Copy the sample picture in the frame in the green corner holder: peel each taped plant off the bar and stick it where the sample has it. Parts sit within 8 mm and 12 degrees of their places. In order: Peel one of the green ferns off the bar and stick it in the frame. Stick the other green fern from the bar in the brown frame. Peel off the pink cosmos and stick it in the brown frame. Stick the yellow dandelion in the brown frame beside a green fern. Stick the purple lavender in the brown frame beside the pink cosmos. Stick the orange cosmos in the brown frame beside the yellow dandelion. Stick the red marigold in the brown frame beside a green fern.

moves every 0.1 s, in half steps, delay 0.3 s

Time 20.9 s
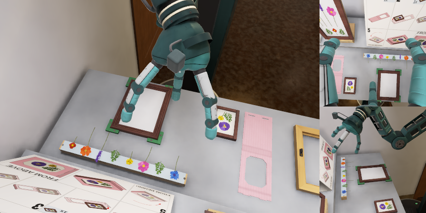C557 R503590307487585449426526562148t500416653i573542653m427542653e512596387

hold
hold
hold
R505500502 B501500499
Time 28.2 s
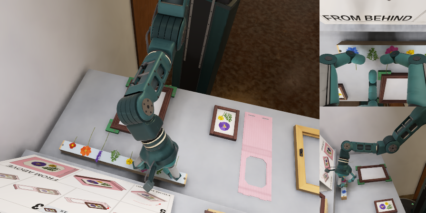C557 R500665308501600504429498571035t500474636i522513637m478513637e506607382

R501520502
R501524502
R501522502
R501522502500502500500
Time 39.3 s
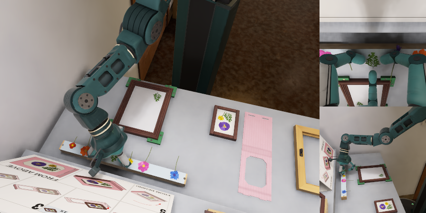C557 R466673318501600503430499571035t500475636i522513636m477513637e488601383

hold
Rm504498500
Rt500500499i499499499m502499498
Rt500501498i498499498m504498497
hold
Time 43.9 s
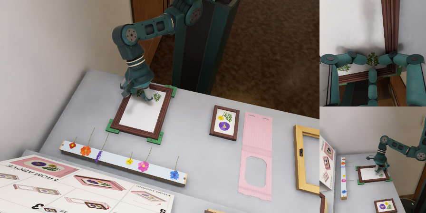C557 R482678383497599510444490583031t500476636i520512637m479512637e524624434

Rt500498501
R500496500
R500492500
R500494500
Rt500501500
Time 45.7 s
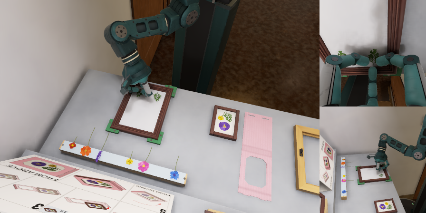C557 R483676384511599503438504578016t500483636i514508636m486508636e520624431

R500510500
R500512500502500499500i502501502
R500512500
hold
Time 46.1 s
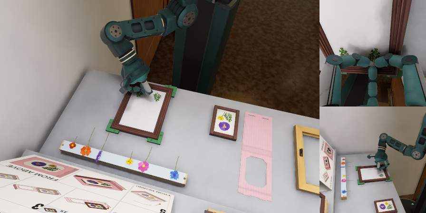C557 R483677384515599501435509576012t500485636i512507635m488507635e519624431

hold
Ri503502503
Ri504502504
Rt500497500i507504504m497502501
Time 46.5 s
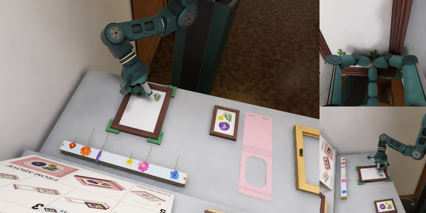C557 R483678384515599502435508576013t500484636i511507634m487508636e519624431

R504508503t500492500i514508504m492505501
R504508503t500491500i517510503m491505500
R504508503i518510503m492505500
R501504502i517510504m493504501
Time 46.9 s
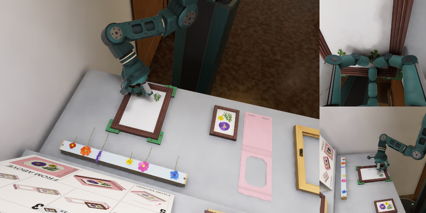C557 R484678384515599502435508576021t500479636i514508635m484509636e520624431

R499494498499502498500i515509504m494504502
R500482491496504500500i513507504m495503502
R501464469486506508500i508505503m499500501
R504450450477510515500i496498500m502499500
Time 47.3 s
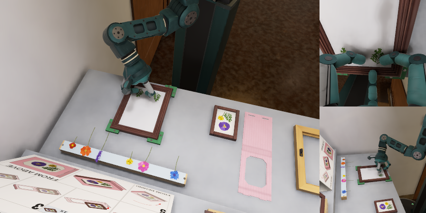C557 R485677384514599501435508576038t500474636i526515636m477513636e520624432

R508446441472512520500i491495499
R509448442472512520500i491495498
R505456451477510516500i494497498
R502466462482508513500i497498499
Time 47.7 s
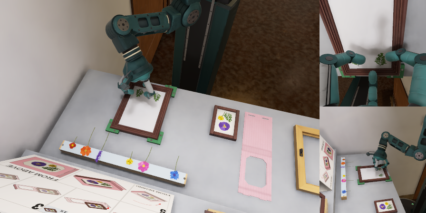C557 R485666373501599484440514579039t500474636i527515638m477513636e524624434

R499482478
R501494493497502502500
R500500500498500501500
hold
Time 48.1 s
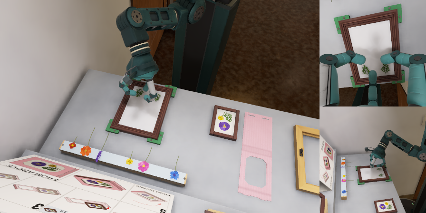C557 R485660366493596474442517580036t500474636i523513636m477513636e527624437

hold
Rm500500501
Rt500493506i506503506m495503506
Rt500477514i521512515m479512515
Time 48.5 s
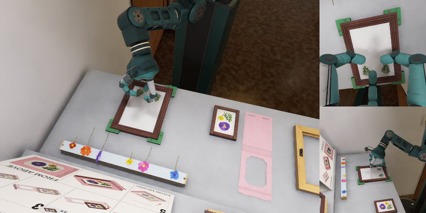C557 R485660366493596473442518580036t500474637i523513637m477513637e527624437

Rt500455516i534520516m466519516
Rt500456510i539523510m461523510
Rt500468502i527516502
Rt500483498i518510498m482510498
hold
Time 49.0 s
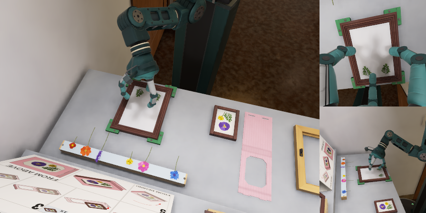C557 R485660366493596474442518580126t500427654i561535655m439535655e527624437

hold
hold
hold
R505498481495506498500t500510500i496497500m504498500
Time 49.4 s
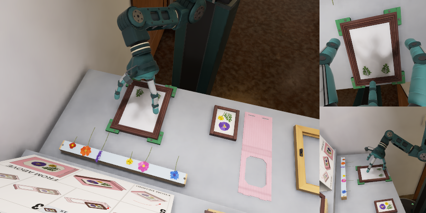C557 R485660366493596474442518580148t500416652i572542653m428542653e527624437

R510496457489514497500t500514500i491495500m509495500
R515496441485520494500t500512500i490494500m510494500
R515494429481522495500t500507500i490494500m509495500
R519492423478524494500t500505500i490494500m509495500
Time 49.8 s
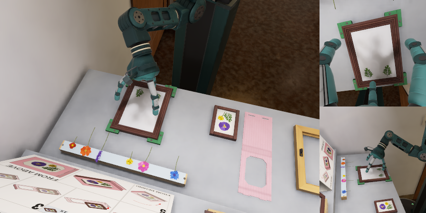C557 R486660361492595470447521582139t500425653i568539653m432539653e527624438

R519492423478526494500t500504500i490494500m509495500
R519494423478526494500t500505500i490494500m509495500
R518494426480524493500t500506500i490494500m509495500
R516494436483520494500t500507500i490494500m509495500
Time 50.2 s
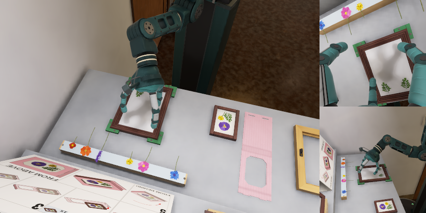C557 R490658343490590458466537586111t500434653i554531653m445532653e525624438

R514494451486516496500t500508500i490494500m510494500
R508498473490510499500t500508500i490494500m510494500
Rt500508500i490494500m510494500
R500500500t500508500i489494500m510494500
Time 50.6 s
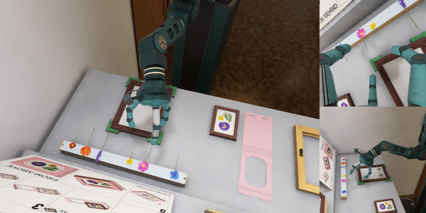C557 R493657330486585450479547586087t500443653i542524653m456525653e522624435

Rt500510500i489494500m511494500
Rt500512500i489494500m511494500
Rt500512500i490494500m511493500
R501500497t500512500i495497500m505497500 B499500498
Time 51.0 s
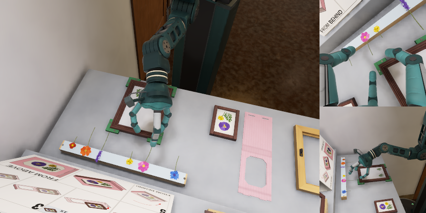C557 R493657330486585449480548585065t500452653i531518653m467519653e522624435

R499500494t500512500i497498500m506497500 B497500496
R498498492500498500500t500509500m502499499 B496500494
R500498491t500507497i489494495m513493495 B494500493
R502500487500498500500t500502500i499500500m502499500 B493500491
